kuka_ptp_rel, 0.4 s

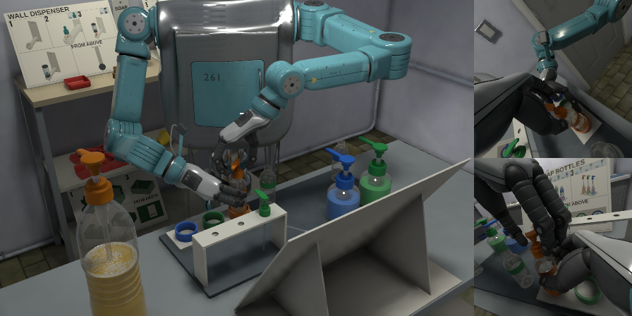R joints 31 12 -21 93 68 -72 18, 471 0 83, -40 72 -57, 89 46 -5, 31, tips 15 22 124, 24 68 125, 7 68 125. L joints 93 30 -90 103 86 -51 0, 466 5 150, 0 0 -100, -30 95 0, 41, tips 15 -19 124, 24 -75 125, 7 -75 125. Torso joints 312. Base. Camera 1445 -40 707, -88 4 -48, 6 100 -2

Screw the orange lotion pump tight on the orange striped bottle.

R: PTP_REL {A1 0.03, A2 0.02, A3 0.01, A4 0.19, A5 -0.04, A6 -0.08, A7 0.17}
R: GRIP(16.3)
L: PTP_REL {A1 -0.60, A2 -0.02, A3 -0.76, A4 -0.05, A5 -0.82, A6 0.93, A7 0.06}
L: GRIP(28.9)
L: SET_thumb({thumb_x 0.1, thumb_y -4.8, thumb_z 0.0})
L: SET_index({index_x 0.0, index_y 5.5, index_z 0.0})
L: SET_middle({middle_x 0.0, middle_y 6.8, middle_z 0.0})
